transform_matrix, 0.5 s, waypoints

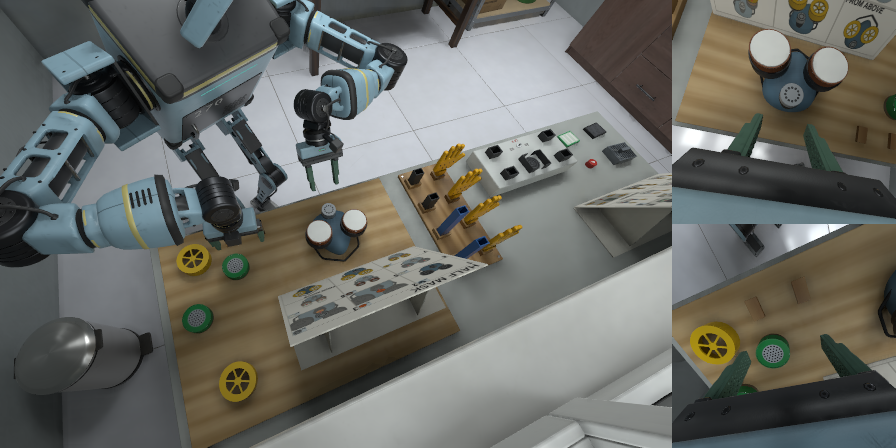R 441 -231 106, 0 1 -100, 54 84 0, 98. L 476 41 128, 44 -21 -87, -41 -91 1, 58. Base. Camera 780 -317 839, -24 36 -90, 72 69 8
right matrix: -0.845 0.536 0.000 0.441 0.536 0.845 0.005 -0.231 0.003 0.004 -1.000 0.106; gripper: 0.098
left matrix: 0.796 -0.412 0.444 0.476 -0.354 -0.911 -0.211 0.041 0.492 0.011 -0.871 0.128; gripper: 0.058
base: 0.000 0.000 0.000

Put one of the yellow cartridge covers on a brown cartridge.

right matrix: -0.911 0.413 0.001 0.363 0.413 0.911 0.002 -0.341 0.000 0.003 -1.000 0.072
left matrix: 0.769 -0.434 0.470 0.481 -0.365 -0.901 -0.235 0.027 0.525 0.009 -0.851 0.124
